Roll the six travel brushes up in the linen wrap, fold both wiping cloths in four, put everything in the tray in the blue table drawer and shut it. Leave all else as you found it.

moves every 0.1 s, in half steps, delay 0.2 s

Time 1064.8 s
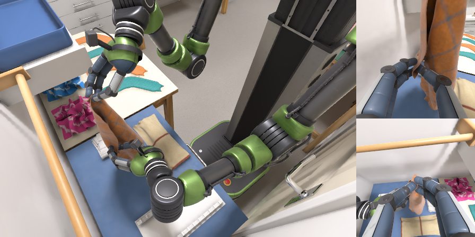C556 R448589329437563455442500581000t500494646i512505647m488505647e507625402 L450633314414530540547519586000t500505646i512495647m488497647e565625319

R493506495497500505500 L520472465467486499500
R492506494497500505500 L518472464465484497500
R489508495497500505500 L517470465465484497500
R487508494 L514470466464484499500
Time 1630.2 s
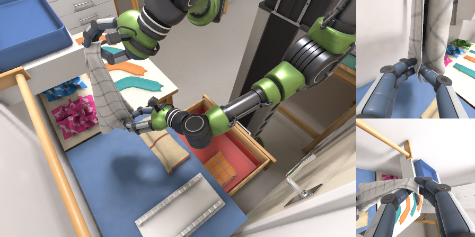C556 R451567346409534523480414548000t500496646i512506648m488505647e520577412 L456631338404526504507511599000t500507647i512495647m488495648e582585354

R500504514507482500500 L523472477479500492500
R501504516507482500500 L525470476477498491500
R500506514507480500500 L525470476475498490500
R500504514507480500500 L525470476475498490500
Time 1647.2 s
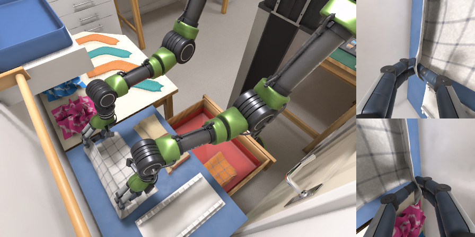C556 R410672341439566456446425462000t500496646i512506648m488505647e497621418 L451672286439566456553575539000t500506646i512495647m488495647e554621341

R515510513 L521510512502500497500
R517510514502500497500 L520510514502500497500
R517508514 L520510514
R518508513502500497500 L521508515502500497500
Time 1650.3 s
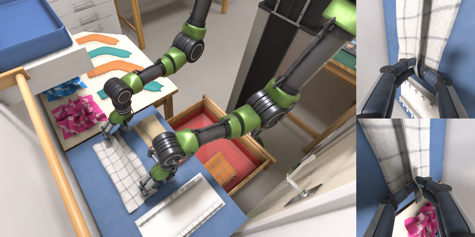C556 R425681352445573460440432458000t500493645i512508646m488508646e507627427 L468681298444573461559568542000t500508645i512493646m488493646e568628348

Rt500493500i500506500m500506500 Lt500506501i500494501m500494501
Rt500498500m500502500 L502498501i500498500
hold
R502496501 L502498501
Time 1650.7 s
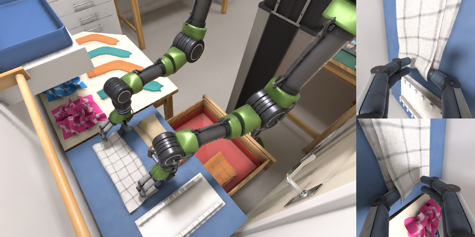C556 R425680352445573460440432458020t500481645i512518646m488518647e507627427 L468680298444573461559569542019t500518645i512482646m488482647e568628348

R502494501 L502496501t500502500
R502494501 L502494501
R502492501 L502492501
R503492500 L502492501
R503492500 L502492501t500499500
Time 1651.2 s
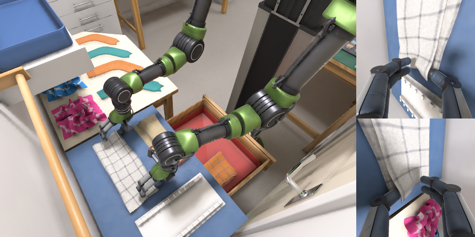C556 R425680352445574460440432458020t500481645i512518646m488518647e507627427 L468680298444573461559568542021t500520645i512482646m488482647e568628348

R502494501 L502494501t500499500
R502494501 L502494501
hold
hold
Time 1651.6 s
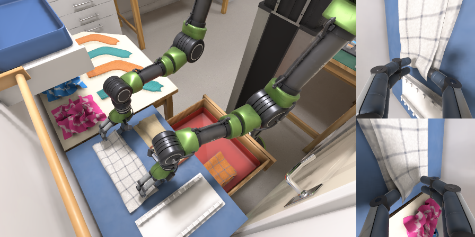C556 R425679352445573460440432458020t500481645i512518646m488518647e507627427 L468679298444573461559568542020t500519645i512482646m488482647e568628348

hold
R505498503 L504498501
R505498506 L508498503
R510498510 L513498506
R512498514 L517498510
R516496516 L520496509
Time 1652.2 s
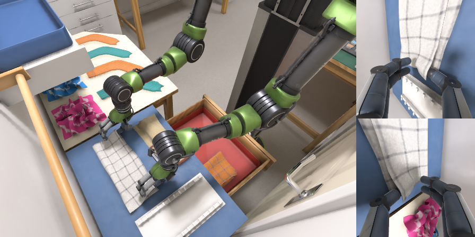C556 R425679353445574460440432458020t500481645i512518646m488518647e508628427 L468679298444573461559568542020t500519645i512482646m488482647e568629348

R517496517 L522498511
R519496518 L522496511
R520496517 L522496511
R519496518 L522496511
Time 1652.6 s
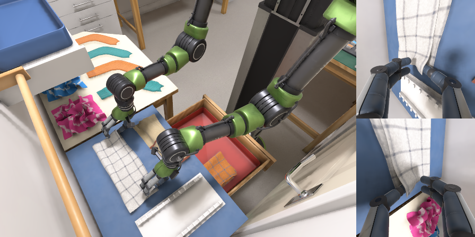C556 R428678355445573460440432458020t500481645i512518646m488518647e510629430 L471678300444573461559568542020t500519645i512482646m488482647e571630350

R517496517 L522494511
R517494517 L522492511
R517494517 L522492511
R516490516 L520492509
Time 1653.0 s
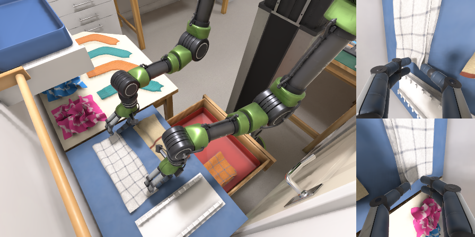C556 R431678358445573460440432458020t500481645i512518646m488518647e513630433 L475678302444573461559569542020t500519645i512482646m488482647e575631351

R517488514 L519488508
R515484513 L517486507
R515482510 L514482508
R511480508 L511480505
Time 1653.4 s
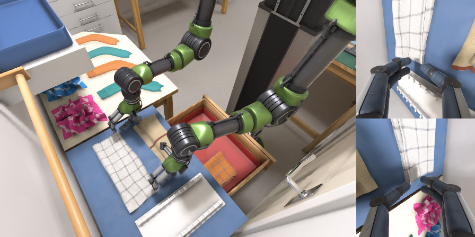C556 R433676361445573460440432458020t500481645i512518646m488518647e516631435 L479676303444573461559569542020t500519645i512482646m488482647e578632353

R511480508 L510480507
R511478508 L508478506
R510478507 L508478506
R510478507 L508478506
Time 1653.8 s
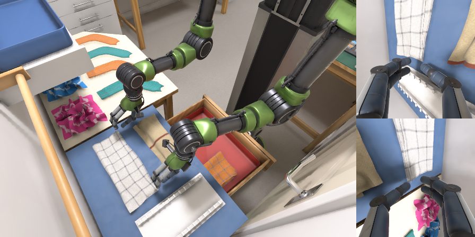C556 R436673363445573460440432458020t500481645i512518646m488518647e518632437 L481673304444573461559569542020t500519645i512482646m488482647e580632354

R508480506 L509480504
R508484506 L507484505
R507488505 L505488503
L503494502
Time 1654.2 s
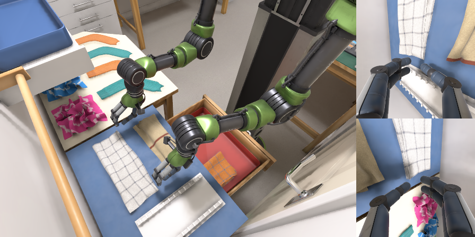C556 R437669364445573460440432458020t500481645i512518646m488518647e519632438 L482669305444573461559569542020t500519645i512482646m488482647e581632354

hold
R502498501
L502498501
hold
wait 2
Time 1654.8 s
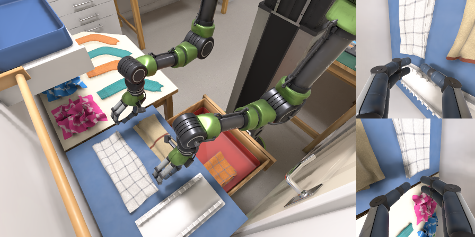C556 R438668364445573460440432458020t500481645i512518646m488518647e519632438 L483668306444573461559568542020t500519645i512482646m488482647e581632354

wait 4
R502498501 L502496501
R502496501e497512498 Le492512497
Re495524494 Le491524496
Re493536493 Le489534495
Re491538491 Le486538495
Re490538490 Le486538495
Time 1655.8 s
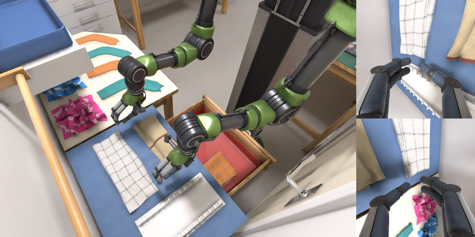C556 R438668364445573460440432458020t500481645i512518646m488518647e518636437 L483668306444573461559568542020t500519645i512482646m488482647e580636354

R500498500e490536490 Le486536495
R502500501e491532491 L502500501e486530495
Re495524494 Le489522495
R502500501
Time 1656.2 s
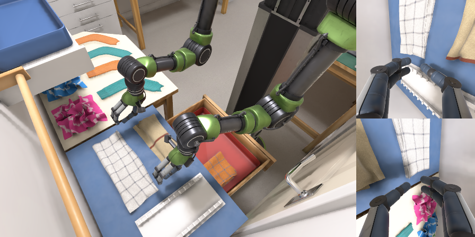C556 R438668364445573460440432458020t500481645i512518646m488518647e517641436 L483668306444573461559568542020t500519645i512482646m488482647e579641353

hold
hold
hold
Rt500497500i500503500m500503500 L499500502500502497500t500503500i500497500m500498499
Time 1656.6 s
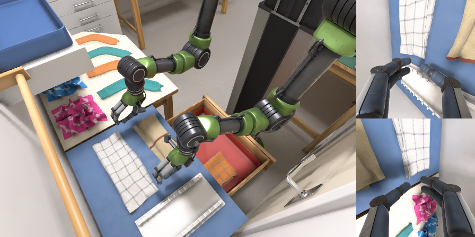C556 R438668364445573460440432458020t500481645i512518646m488518647e516644436 L482668306444573461559569542020t500519645i512482646m488482647e578644353

R503498502t500490500i500510500m500510500 L495500504496506495500t500511500i500489500m500490499
R503498502497502500500t500490500m500510500 L488500506493514493500t500510500m500490500
R504496505 L483500507490518490500
R504496505496504499500 L480500508488522489500
R505496506 L477500508486524488500
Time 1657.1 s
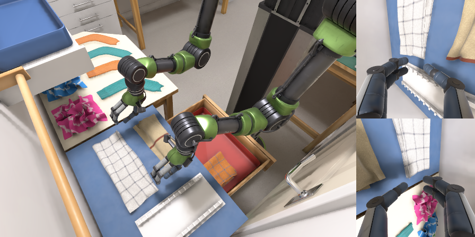C556 R438668364445573460440432459037t500472645i512526646m488526647e517644436 L481668306444574462564567537037t500528646i512474646m488474646e576644353

R505498506496504499500i500501500 L479500509486526488500
R504498508496504499500 L477500508486526488500
R504496508496504499500 L477498508486526488500
R505496506497504498500 L476500510486524488500
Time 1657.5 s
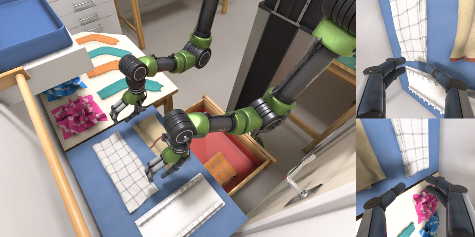C556 R438667365444572460439431461041t500470645i512528646m488528647e518644437 L477669308444575464573565521041t500529645i512472646m488472647e571642352

R504496505497504498500 L477500511486524488500
R504496505496504499500 L477500511485524487500
R505496506497504500500 L477500511485526487500
R505496506497504500500 L477500508486526488500
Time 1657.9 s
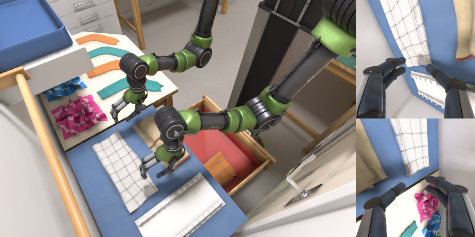C556 R439667366444572459437431464041t500470645i512528646m488528647e518644438 L473669309445576466579560506041t500529645i512472646m488472647e568641352

R507496505496504499500 L477500508486526488500
R507496505496504499500 L477500508486526488500
R505498506496504499500 L476500510486526488500
R504498505497504498500 L477500511488524486500
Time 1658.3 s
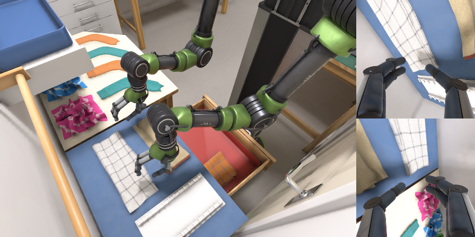C556 R439666367443571459436430467041t500470645i512528646m488528647e519645439 L468669311446578469584553488041t500529645i512472646m488472647e564640352

R504496505497504498500 L479502512490524486500
R504496505497504498500 L479500512490526486500
R505496506496504499500 L479502512492526484500
R505496506496506499500 L480502515493526483500
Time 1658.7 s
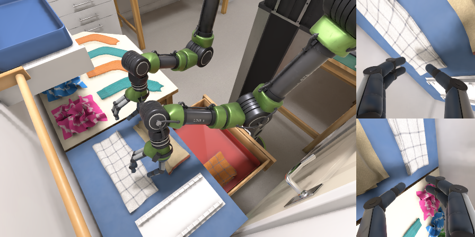C556 R440666368443571459434431471041t500470645i512528646m488528647e520645440 L464669312448580471585544471041t500529645i512472646m488472647e560638353

R505496506496506499500 L480502515494524481500
R505496506497506498500 L481504516496524482500
R505496506495504497500 L481504516498524482500
R507496505495504497500 L483506517499524480500
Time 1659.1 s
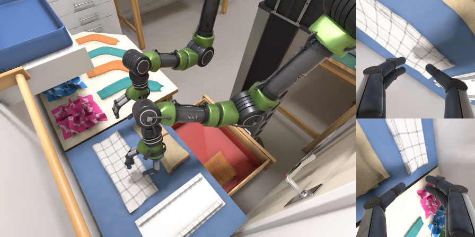C556 R441666369442571459433430475041t500470645i512528646m488528647e521645441 L460670315452584475583534455041t500529645i512472646m488472647e555636353

R507498505495504497500 L483506517501522478500
R505498503497506498500 L484506518501522478500
R504496505497506498500 L486506520502522477500
R505496503496506499500 L486506520503522478500
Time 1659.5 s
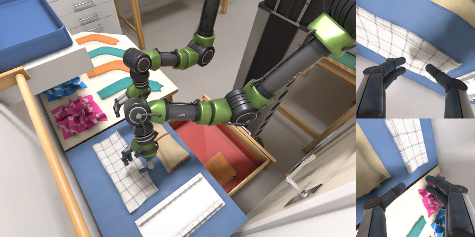C556 R441665370443571459430431479041t500470645i512528646m488528647e522645442 L456672318462591482578522441041t500529645i512471646m488472647e547632353

R507496505494504498500 L486506520503520478500
R507498505495504497500 L486506520502520477500
R505498506495504497500 L486506520502522477500
R505498506497506498500 L484506518503522478500
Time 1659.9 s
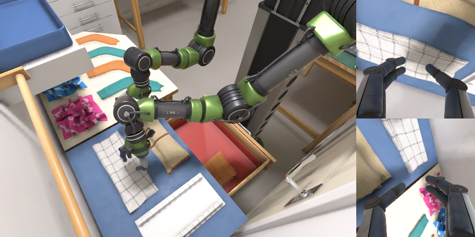C556 R442665371442570459429432483041t500470645i512528646m488528647e523646443 L454673321471595488573513433041t500529645i512471646m488472647e542628353

R505496506497506498500 L486506517503520478500
R505496503497504498500 L488504516502518480500
R503496502497502498500 L492504514502516484500
R503498502498502499500 L495502511500512490500
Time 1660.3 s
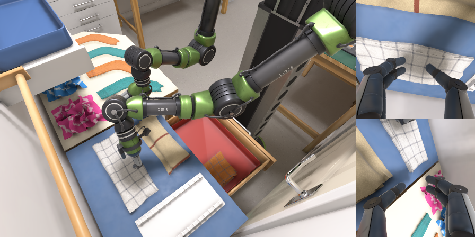C556 R442665372442571459427433487041t500470645i512528646m488528647e524646444 L451675325484598492564504424041t500529645i512471646m488472647e534622353

L497500505501506496500
hold
hold
hold
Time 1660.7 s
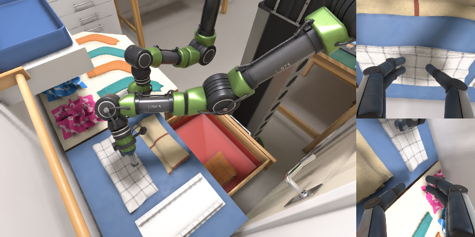C556 R443665372442571459426433489041t500470645i512528646m488528647e524646444 L449676327492599494558500419041t500529645i512471646m488472647e529618354

hold
hold
R502498497
L504500498
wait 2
